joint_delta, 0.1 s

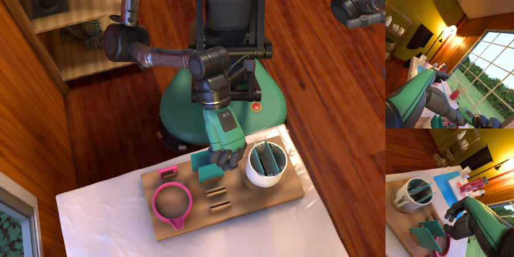R joints 47 15 -37 108 15 -90 4, 562 -49 913, 22 -23 -95, 83 55 6, 10, tips 15 34 124, 23 60 125, 6 59 125, -10 40 66, -21 39 59. L joints 11 21 31 142 74 -66 59, 439 216 1142, 36 -93 -13, -93 -33 -17, 96, tips 15 12 123, 21 -106 124, 4 -106 125, -13 -107 122, -28 -104 102. Torso joints 216. Camera 880 -88 1716, -44 -3 -90, 0 100 -3

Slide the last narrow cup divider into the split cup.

R519475499469442425599501t500500500m500500500r500500500l500500500 L501500500500500500501500
